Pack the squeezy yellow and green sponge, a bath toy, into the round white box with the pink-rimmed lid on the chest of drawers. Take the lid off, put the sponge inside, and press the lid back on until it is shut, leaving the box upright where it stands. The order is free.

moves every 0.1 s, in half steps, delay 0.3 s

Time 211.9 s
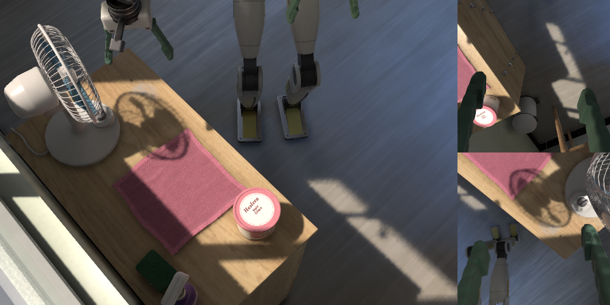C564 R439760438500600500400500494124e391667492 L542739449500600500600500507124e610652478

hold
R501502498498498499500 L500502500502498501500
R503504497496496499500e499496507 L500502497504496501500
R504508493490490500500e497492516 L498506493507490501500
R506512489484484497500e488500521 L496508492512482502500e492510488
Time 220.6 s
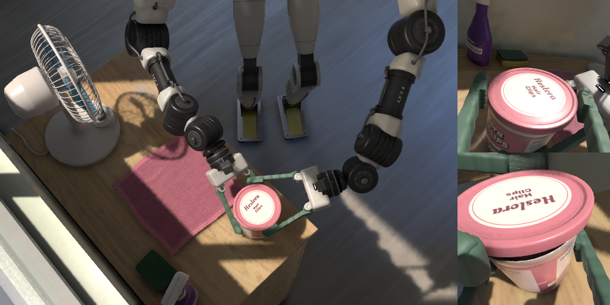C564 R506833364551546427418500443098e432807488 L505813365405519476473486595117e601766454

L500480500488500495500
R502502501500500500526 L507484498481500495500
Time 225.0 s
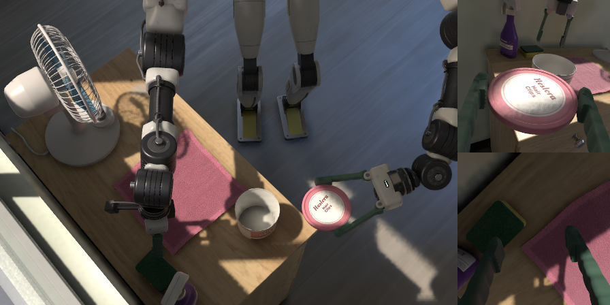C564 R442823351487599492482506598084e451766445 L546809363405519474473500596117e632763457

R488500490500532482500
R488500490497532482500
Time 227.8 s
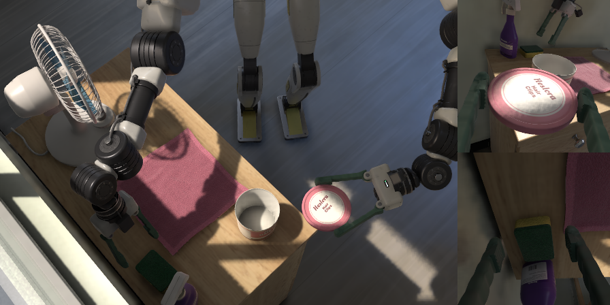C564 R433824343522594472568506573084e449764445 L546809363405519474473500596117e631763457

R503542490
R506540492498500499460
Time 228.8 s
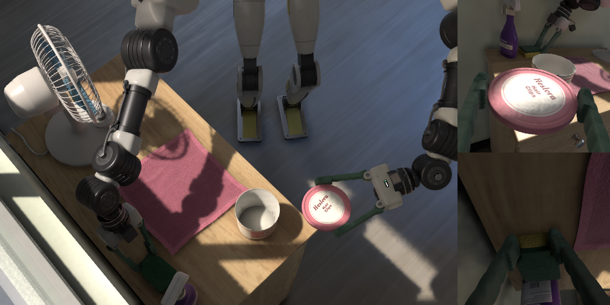C564 R435838340526591468568506573040e444761444 L546809363405519474473500596117e631763457

R500490500
R500480500
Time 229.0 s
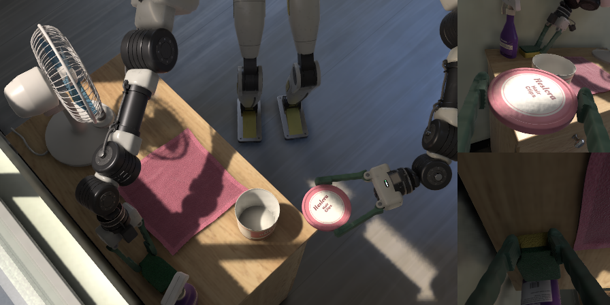C564 R435838340526591468568506573039e444761444 L546809363405519474473500596117e631763457

R503470503503496503500
R505464509505490507500
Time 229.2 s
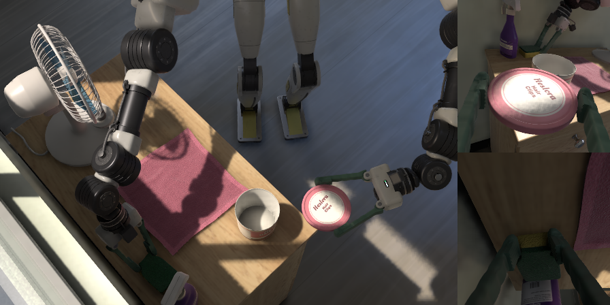C564 R435838340526591468568506573039e444761444 L546809363405519474473500596117e631763457

R509468515510484513500
R512478523514478517500
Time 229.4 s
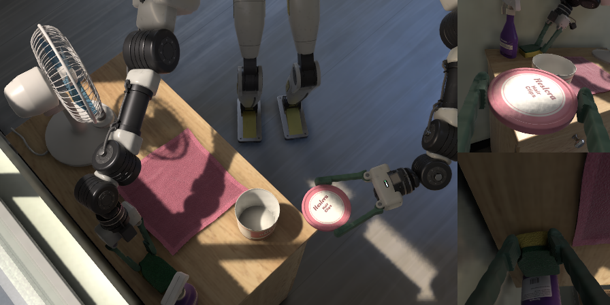C564 R435835340526591469568506573039e445762444 L546809363405519474473500596117e631763457

R512480523515474520500
R514480524515472523500
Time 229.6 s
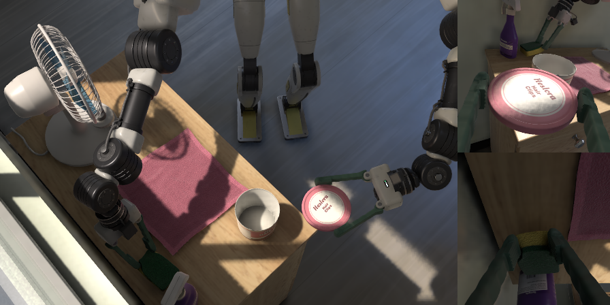C564 R435831342524593472564507577039e447762443 L546809363405519474473500596117e631763457

R516478521513472521500
R519476518513474521500
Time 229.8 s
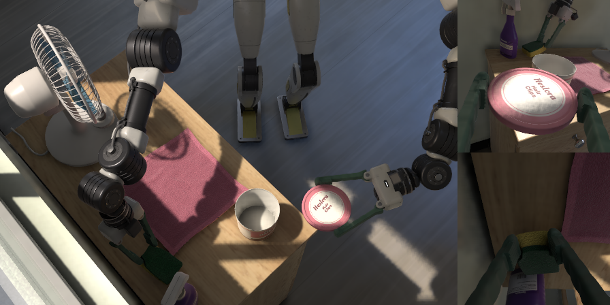C564 R437829344520596479556506582039e447760443 L546809363405519474473500596117e631763457

R521474515512474523500
R523472513509474523500
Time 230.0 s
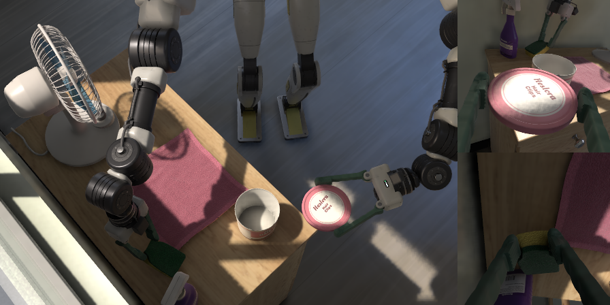C564 R438827346513598486547507588039e448758442 L546809363405519474473500596117e631763457

R524472512508472522500
R525472510507472524500
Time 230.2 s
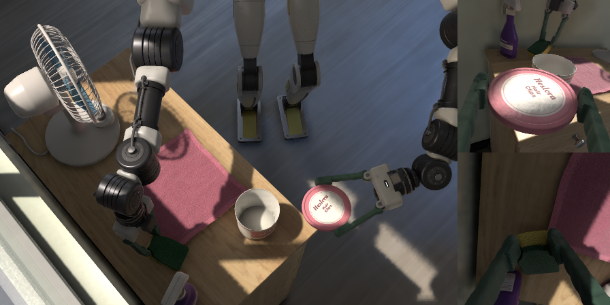C564 R440824348506599491538506592039e450756441 L546809363405519474473500596117e631763457

R526470509507474524500
R531470507507474524500
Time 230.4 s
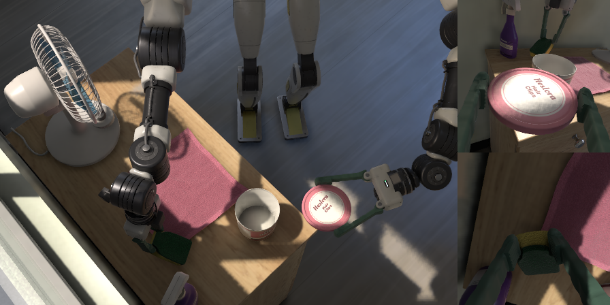C564 R443821349498600494528506596039e453756441 L546809363405519474473500596117e631763457

R533466504504474524500
R534468502502472525500
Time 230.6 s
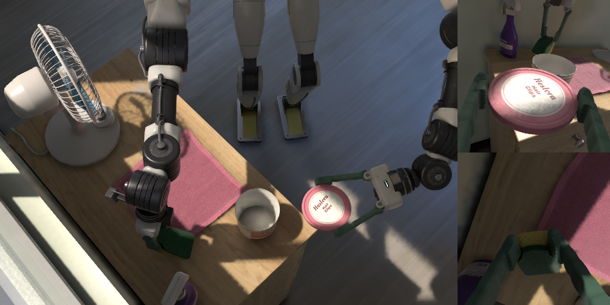C564 R446818350490599496517506598039e455757441 L546809363405519474473500596117e631763457

R534468502501472524500
R538464501501472524500
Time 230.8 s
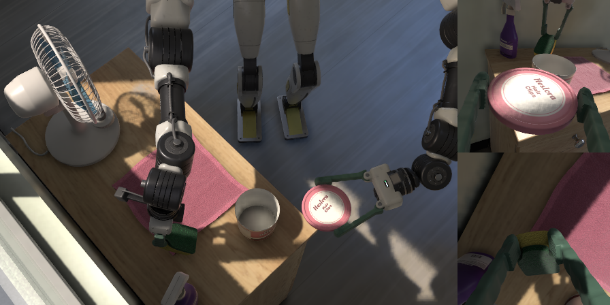C564 R449814351481598496507505600039e457757441 L546809363405519474473500596117e631763457

R541464500498472524500
R544464500497474523500
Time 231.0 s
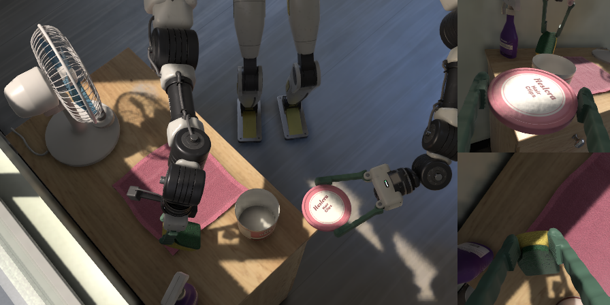C564 R453811351472596495496504600039e459759442 L546809363405519474473500596117e631763457

R547466500497474523500
R549464497495472522500
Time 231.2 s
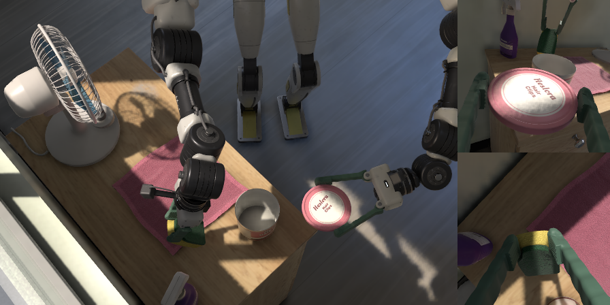C564 R457807351464593491484504599039e460760442 L546809363405519474473500596117e631763457

R551462498493472521500
R554464500493472521500
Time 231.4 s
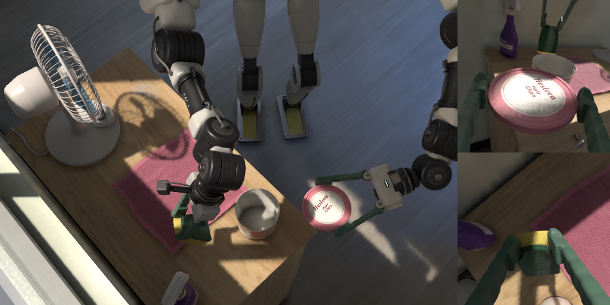C564 R462803351457589486475504597039e461761443 L546809363405519474473500596117e631763457

R558464501492470519500
R561466504492470519500
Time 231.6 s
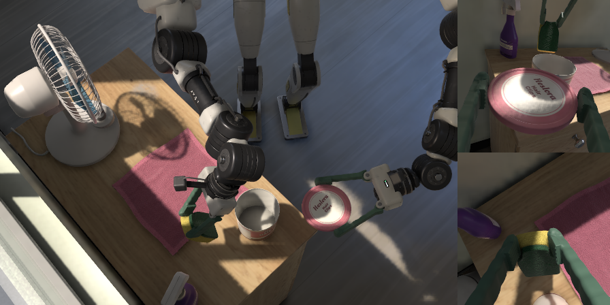C564 R467799351452585479464503593039e462762443 L546809363405519474473500596117e631763457

R563468508490470518500
R568470512489470517500
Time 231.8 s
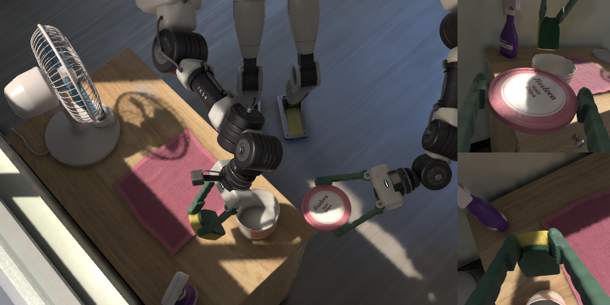C564 R473795351448580471454502589039e462763443 L546809363405519474473500596117e631763457

R573476518490470515500
R575482525490470512500
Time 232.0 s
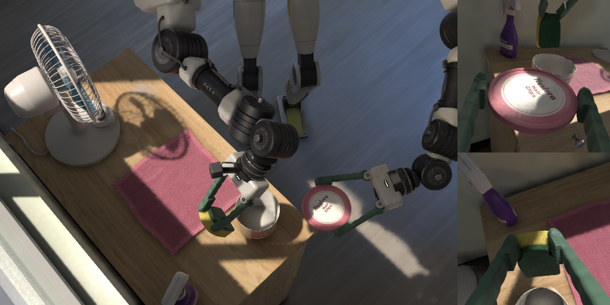C564 R480791352446575462444501583039e462764444 L546809363405519474473500596117e631763457

R571488533491470511500
R562496535494474508500
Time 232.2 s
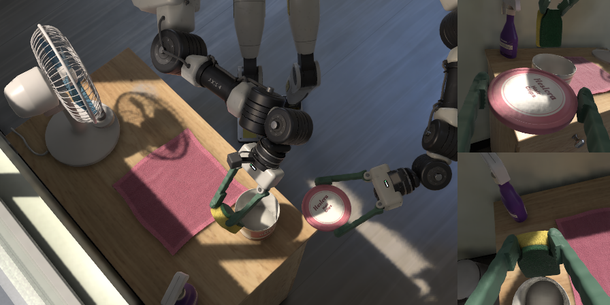C564 R488788353446570453435501576039e461764444 L546809363405519474473500596117e631763457

R544500528496484505500e501518508
R526500519499490502500
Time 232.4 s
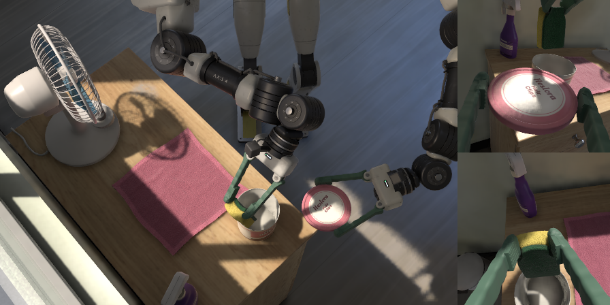C564 R496786356449565444426501568039e461765445 L546809363405519474473500596117e631763457

R511500509
R503500503
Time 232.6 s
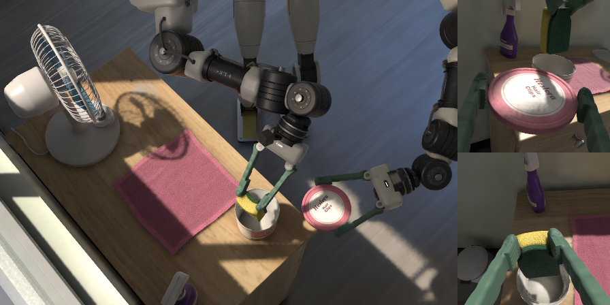C564 R502786360453562438421500561039e460767445 L546809363405519474473500596117e631763457

hold
hold
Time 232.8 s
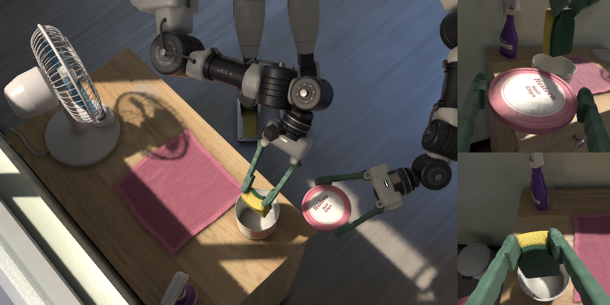C564 R505786362454562436419500558039e460769446 L546809363405519474473500596117e632763457

R500510503
R499522507
R499538507
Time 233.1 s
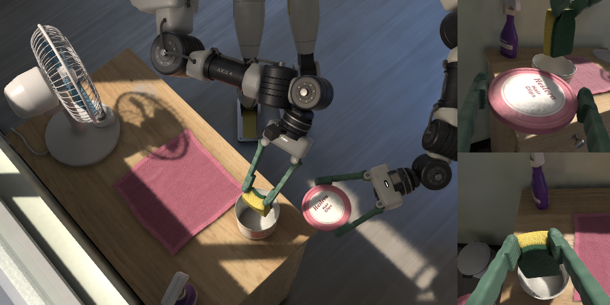C564 R505786362454562436419500558039e460769446 L546809363405519474473500596117e632763457

R499548504
R499554502
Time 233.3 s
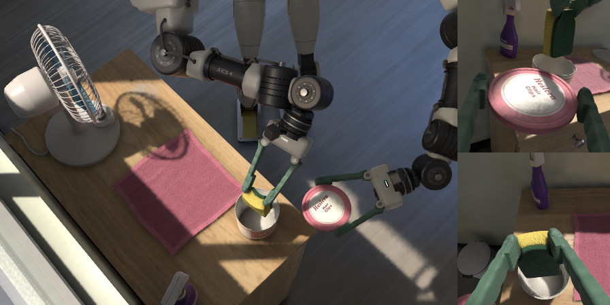C564 R505787362454562437419500558039e460769446 L546809363405519474473500596117e632763457

R500556500
R501556498
